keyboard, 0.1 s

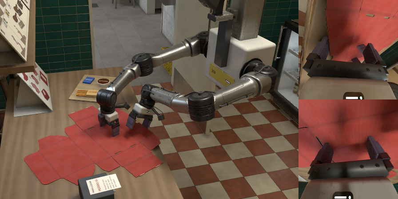R -172 1006 1408, 3 100 3, 64 0 -77, 94. L -36 977 1390, -36 89 -29, -68 -46 -57, 94. Base. Camera 1022, 1 51 86, 100 -2 0

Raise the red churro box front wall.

L> a2 r2 s2 i1 l1 x38
